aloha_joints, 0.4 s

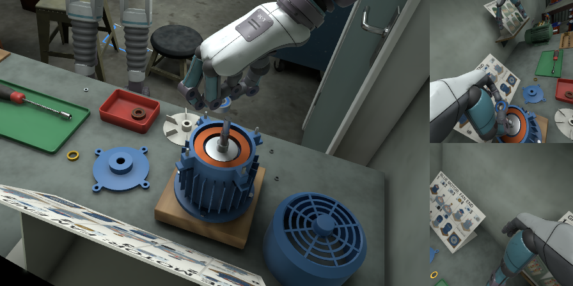R joints 84 37 -61 116 47 -97 64, 683 -69 366, 0 0 -100, 100 0 0, 119, tips 21 -14 152, 30 130 154, 6 130 155. L joints 108 67 -105 93 119 -52 -43, 686 365 259, -6 -4 -100, -54 84 0, 15, tips 24 -33 133, 26 -82 136, 9 -56 79. Torso joints 539. Base. Camera 1102 328 621, -68 6 -73, -4 99 12
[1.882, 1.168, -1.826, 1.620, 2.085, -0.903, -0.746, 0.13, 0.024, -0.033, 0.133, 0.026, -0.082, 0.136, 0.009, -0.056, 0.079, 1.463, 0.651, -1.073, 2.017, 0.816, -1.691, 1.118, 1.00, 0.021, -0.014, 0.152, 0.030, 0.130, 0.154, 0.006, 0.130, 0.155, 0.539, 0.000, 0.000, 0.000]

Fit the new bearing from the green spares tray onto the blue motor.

[1.857, 1.168, -1.819, 1.583, 2.092, -0.905, -0.777, 0.00, 0.024, -0.039, 0.131, 0.027, -0.076, 0.133, 0.009, -0.055, 0.079, 1.459, 0.651, -1.076, 2.015, 0.816, -1.689, 1.117, 1.00, 0.021, -0.014, 0.152, 0.030, 0.130, 0.154, 0.006, 0.130, 0.155, 0.540, 0.000, 0.000, 0.000]
